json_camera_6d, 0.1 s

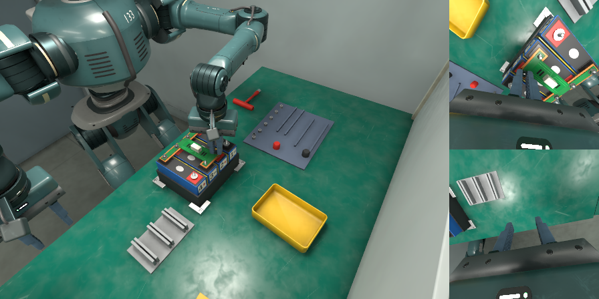R -318 148 471, 4 68 73, -59 61 -53, 46. L -23 -2 683, 4 68 73, -98 -11 16, 9. Base. Camera 1425, -4 -68 -73
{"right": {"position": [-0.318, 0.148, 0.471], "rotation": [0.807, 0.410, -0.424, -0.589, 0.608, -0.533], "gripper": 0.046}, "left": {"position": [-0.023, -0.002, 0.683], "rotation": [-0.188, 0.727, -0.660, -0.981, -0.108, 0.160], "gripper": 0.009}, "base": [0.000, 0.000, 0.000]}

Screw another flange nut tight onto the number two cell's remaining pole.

{"right": {"position": [-0.317, 0.148, 0.471], "rotation": [0.807, 0.411, -0.424, -0.589, 0.608, -0.533], "gripper": 0.046}, "left": {"position": [-0.022, -0.001, 0.684], "rotation": [-0.188, 0.727, -0.660, -0.981, -0.108, 0.160], "gripper": 0.024}, "base": [0.000, 0.000, 0.000]}
